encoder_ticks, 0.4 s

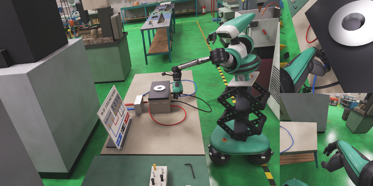R joints 23 66 35 134 99 -95 51, 366 -253 259, -2 49 -87, 100 4 0, 26, tips 15 26 124, 24 67 125, 6 67 125, -10 40 66, -21 39 60. L joints 30 121 -38 113 97 -74 129, 354 532 53, 21 -28 -94, 46 -82 35, 10, tips 15 -35 124, 23 -60 126, 6 -60 125, -10 -43 56, -22 -41 51. Torso joints 194. Base. Camera -416 1827 880, 59 -67 -45, -79 -60 -14
2313,2801,2450,3574,3180,965,2629,26,15,26,124,24,67,125,6,67,125,-10,40,66,-21,39,60,2392,3422,1621,3329,3155,1202,3510,10,15,-35,124,23,-60,126,6,-60,125,-10,-43,56,-22,-41,51,194,0,0,2048

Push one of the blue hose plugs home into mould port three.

2313,2801,2450,3574,3180,965,2629,26,16,26,124,25,67,125,6,67,125,-10,40,66,-21,39,60,2386,3414,1629,3321,3151,1200,3510,0,18,-61,114,21,-46,121,5,-48,120,-10,-43,56,-21,-41,52,194,0,0,2048
